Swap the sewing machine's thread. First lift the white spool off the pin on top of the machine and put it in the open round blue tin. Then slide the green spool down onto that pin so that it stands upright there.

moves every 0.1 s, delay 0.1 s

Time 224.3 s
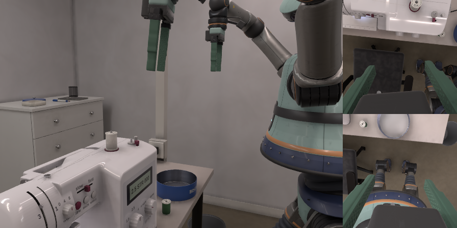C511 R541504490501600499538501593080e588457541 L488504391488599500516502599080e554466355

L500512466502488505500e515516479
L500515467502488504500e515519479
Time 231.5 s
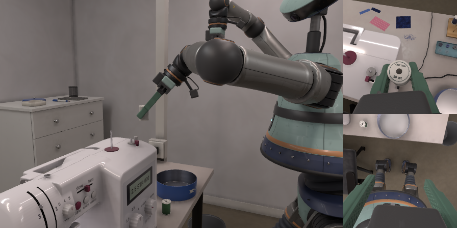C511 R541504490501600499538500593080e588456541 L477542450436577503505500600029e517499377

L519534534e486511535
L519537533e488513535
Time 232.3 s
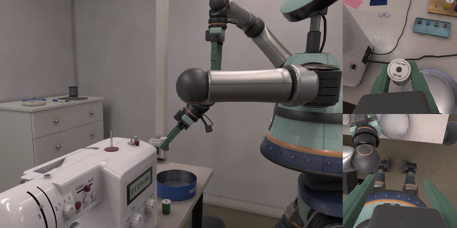C511 R541504490501600499538500593080e588457541 L493577477436577503506500600029e511515408

L516542529e505522536
L516541529
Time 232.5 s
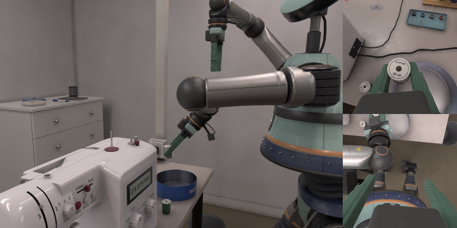C511 R541504490501600499538500593080e588457540 L497586483436577503505500600029e513520417

L514537526
L512532522
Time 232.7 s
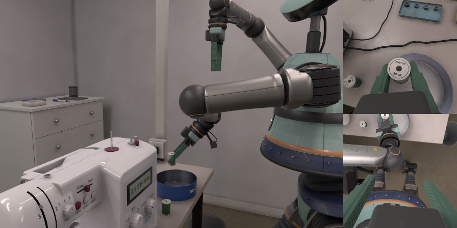C511 R541504490501600499538500593080e588457541 L500594489436577503505500600029e515526424

L509522516
L506512509
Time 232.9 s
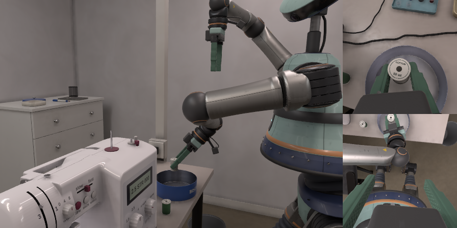C511 R541504490501600499538500593080e588457541 L502600493436577503505500600029e517530428

L502505504
hold
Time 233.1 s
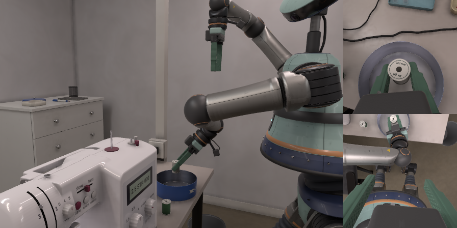C511 R541504490501600499538500593080e588457541 L503601494436577504506500600029e518531429

hold
hold
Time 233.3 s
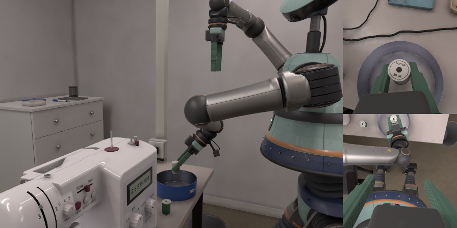C511 R541504490501600499538500593080e588457541 L503601494436577504506500600029e518531429

L501509499
L502519498e504509503
